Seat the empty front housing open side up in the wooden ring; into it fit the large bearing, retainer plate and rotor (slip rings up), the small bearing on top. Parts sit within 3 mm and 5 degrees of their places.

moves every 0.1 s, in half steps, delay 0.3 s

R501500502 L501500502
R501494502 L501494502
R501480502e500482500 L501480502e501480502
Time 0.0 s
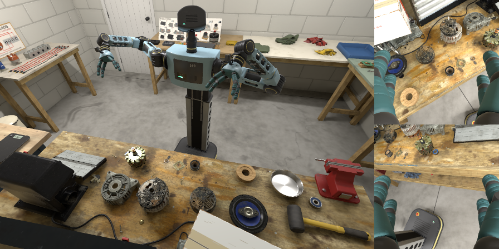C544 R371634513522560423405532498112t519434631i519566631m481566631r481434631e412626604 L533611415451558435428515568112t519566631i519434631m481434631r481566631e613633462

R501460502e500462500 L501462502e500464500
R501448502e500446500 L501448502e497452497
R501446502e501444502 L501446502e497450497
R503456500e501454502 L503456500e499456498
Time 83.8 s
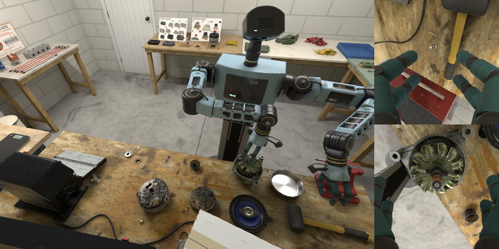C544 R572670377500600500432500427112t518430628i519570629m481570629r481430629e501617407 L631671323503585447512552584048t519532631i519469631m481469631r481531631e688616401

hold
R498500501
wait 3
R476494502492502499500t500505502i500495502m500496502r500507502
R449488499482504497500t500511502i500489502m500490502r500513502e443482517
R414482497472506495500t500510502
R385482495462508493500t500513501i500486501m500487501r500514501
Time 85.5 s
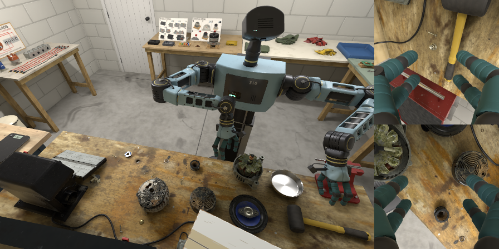C544 R533665374504592460424477439064t518461631i519541631m481541631r481459631e462615431 L631671323503585447512552584048t519532631i519469631m481469631r481531631e688616401

R356498541499514514500t500501500i500499500m500499500r500502500
R358498542503514516500t500506499i500493499m500492499r500510499
R359498544504514517500t500501500i500498500m500498500r500503500
R357500545506514516500t500505500i500492499m500492499r500508499e483500609
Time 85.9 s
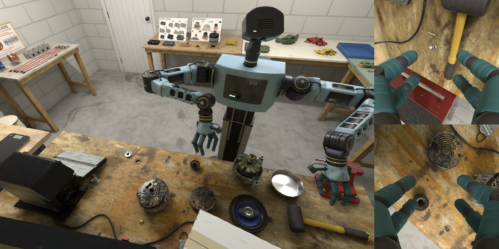C544 R509664378497589454422469446049t518468631i519533631m481533631r481466631e451615451 L631671323503585447512552584048t519532631i519469631m481469631r481531631e688616401

R359500547506514516500t500498500i500501500m500501500r500498500
R357500548507514518500t500499500r500498500
R358504550507514518500
R361508550507514518500
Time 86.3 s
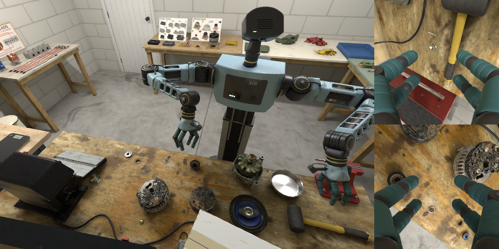C544 R486664385486589456421464451040t518471631i519528631m481528630r481472631e447616470 L631671323503585447512552584048t519532631i519469631m481469631r481531631e688616401

R362516551507514515500
R364526553507514515500
R368540555506514513500
R374552555508514512500
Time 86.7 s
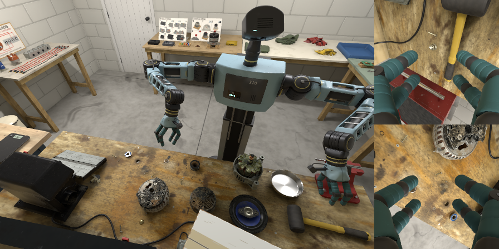C544 R464665392476589461421458455045t518470631i519531631m481530631r481469631e448617485 L631671323503585447512552584048t519532631i519469631m481469631r481531631e688616401

R380564557506514510500
R386574557508514509500
R395586558508512509500
R400592559508512506500
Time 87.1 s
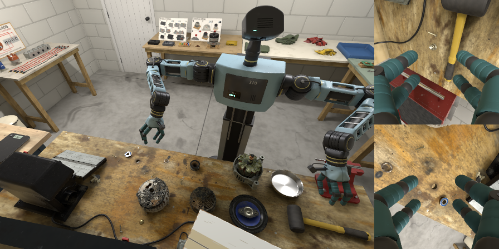C544 R443672400467588466420455459045t518470631i519531631m481530631r481469631e450619495 L631671323503585447512552584048t519532631i519469631m481469631r481531631e688616401

R409592556508510506500
R416586553507510505500
R430572544505508503500
R446556535504508505500
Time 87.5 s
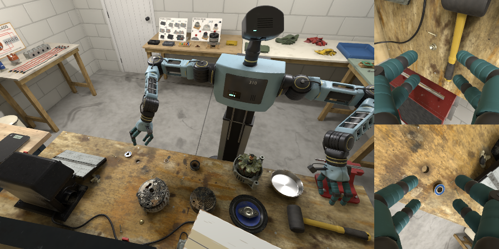C544 R426686409462588472420454463045t518470631i519531631m481530631r481469631e452619499 L631671323503585447512552584048t519532631i519469631m481469631r481531631e688616401

R467536523
hold
hold
R501500502500500500500
